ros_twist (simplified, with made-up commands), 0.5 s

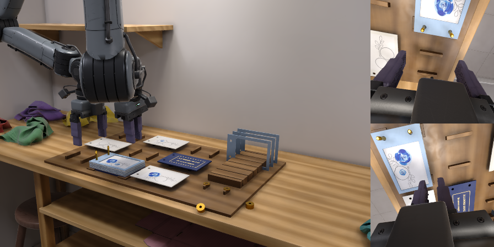R 216 42 105, 9 11 -99, 88 46 13, 21. L 115 147 91, 0 1 -100, -89 -45 0, 94. Base. Camera -214 -990 452, 49 83 -27, 86 -51 0

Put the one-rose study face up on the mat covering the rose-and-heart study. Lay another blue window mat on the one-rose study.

right_twist: {linear: {x: 0.109, y: -0.179, z: 0.041}, angular: {x: 0.50, y: -0.53, z: 0.02}}
right_gripper: {position: 0.021}
left_twist: {linear: {x: 0.038, y: -0.076, z: 0.000}, angular: {x: 0.00, y: 0.00, z: 0.00}}
left_gripper: {position: 0.094}
cmd_vel: {linear: {x: 0.000, y: 0.000}, angular: {z: 0.000}}
